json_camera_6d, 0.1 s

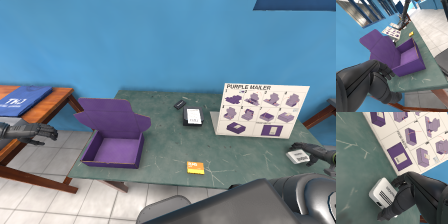R 672 224 569, 20 63 75, -18 -73 66, 74, tips 12 -3 105, 18 83 106, 3 84 105, -10 84 102, -24 84 88. L -521 125 486, 19 60 78, -89 44 -12, 40, tips 12 -13 104, 18 -66 105, 4 -66 105, -10 -66 102, -23 -68 92. Base. Camera 1374, 0 -68 -74
{"right": {"position": [0.672, 0.224, 0.569], "rotation": [-0.961, 0.273, 0.033, -0.184, -0.727, 0.662], "gripper": 0.074, "thumb": [0.012, -0.003, 0.105], "index": [0.018, 0.083, 0.106], "middle": [0.003, 0.084, 0.105], "ring": [-0.010, 0.084, 0.102], "little": [-0.024, 0.084, 0.088]}, "left": {"position": [-0.521, 0.125, 0.486], "rotation": [0.412, 0.670, -0.618, -0.891, 0.439, -0.117], "gripper": 0.040, "thumb": [0.012, -0.013, 0.104], "index": [0.018, -0.066, 0.105], "middle": [0.004, -0.066, 0.105], "ring": [-0.010, -0.066, 0.102], "little": [-0.023, -0.068, 0.092]}, "base": [0.000, 0.000, 0.000]}

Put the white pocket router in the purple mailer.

{"right": {"position": [0.672, 0.230, 0.576], "rotation": [-0.961, 0.276, 0.036, -0.184, -0.726, 0.663], "gripper": 0.075, "thumb": [0.012, -0.005, 0.104], "index": [0.018, 0.083, 0.105], "middle": [0.003, 0.083, 0.105], "ring": [-0.010, 0.083, 0.102], "little": [-0.024, 0.084, 0.088]}, "left": {"position": [-0.521, 0.125, 0.486], "rotation": [0.412, 0.670, -0.618, -0.891, 0.440, -0.117], "gripper": 0.040, "thumb": [0.012, -0.013, 0.104], "index": [0.018, -0.065, 0.105], "middle": [0.004, -0.066, 0.105], "ring": [-0.010, -0.066, 0.102], "little": [-0.023, -0.068, 0.092]}, "base": [0.000, 0.000, 0.000]}
